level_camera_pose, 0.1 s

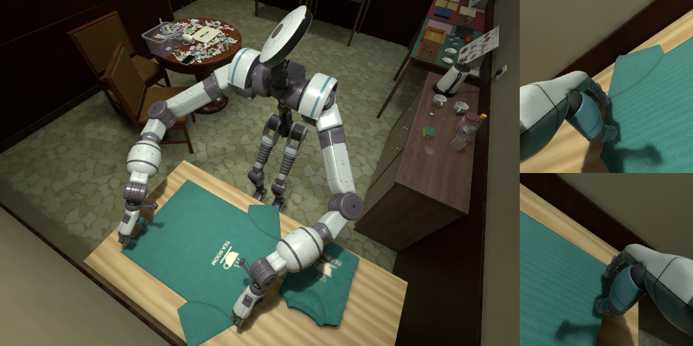R -543 1162 412, -1 100 0, -50 0 -86, 56, tips 22 20 153, 30 96 155, 6 96 154. L -14 1166 103, 1 100 0, 50 -1 87, 56, tips 21 -20 153, 30 -96 155, 6 -96 154. Base. Camera 2012, 4 83 56, 100 -5 0
R364790353499600500450500414056t500500500i500500500m500500500 L496792276501600500550499587056t500500500i500500500m500500500 B500500500

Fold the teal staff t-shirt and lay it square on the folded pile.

R364792353499600500450500414055m500499500 L496793276501600500550499587055m500501500
